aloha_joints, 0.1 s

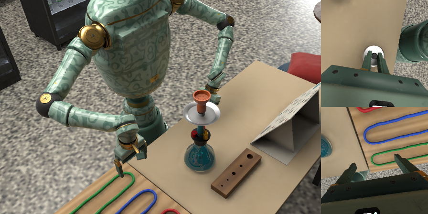R joints 51 68 -59 105 104 -101 64, 415 -390 213, 0 0 -100, 0 -100 0, 110. L joints 53 48 -97 102 80 -44 -25, 331 144 52, -2 -46 -89, -100 1 1, 17. Torso joints 388. Base. Camera 1087 -844 1213, -55 51 -67, 72 70 -6
[0.916, 0.842, -1.695, 1.787, 1.404, -0.767, -0.439, 0.15, 0.883, 1.188, -1.026, 1.825, 1.811, -1.760, 1.120, 1.00, 0.388, 0.000, 0.000, 0.000]

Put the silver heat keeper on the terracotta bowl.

[0.926, 0.852, -1.693, 1.808, 1.406, -0.780, -0.424, 0.00, 0.883, 1.188, -1.026, 1.825, 1.811, -1.760, 1.120, 1.00, 0.388, 0.000, 0.000, 0.000]
